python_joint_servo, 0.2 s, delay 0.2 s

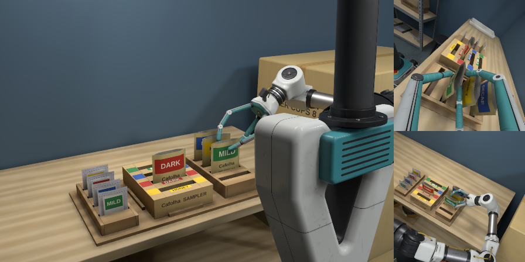R joints 59 66 -53 93 -52 73 -164, 535 -171 123, 2 82 -57, 100 -2 0, 39, tips 0 -26 199, 23 13 199, -23 13 199. Torso joints 274. Camera -317 448 538, 81 -49 -33, -52 -85 0
arm.servo_j([1.021, 1.155, -0.917, 1.627, -0.914, 1.280, -2.854])
arm.gripper.move(0.039)
arm.move_thumb(0.000, -0.026, 0.199)
arm.move_index(0.023, 0.013, 0.199)
arm.move_middle(-0.023, 0.013, 0.199)
torso.move(0.274)

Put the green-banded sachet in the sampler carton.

arm.servo_j([1.022, 1.157, -0.920, 1.629, -0.914, 1.278, -2.855])
arm.gripper.move(0.018)
arm.move_thumb(0.000, -0.014, 0.199)
arm.move_index(0.012, 0.008, 0.199)
arm.move_middle(-0.012, 0.007, 0.199)
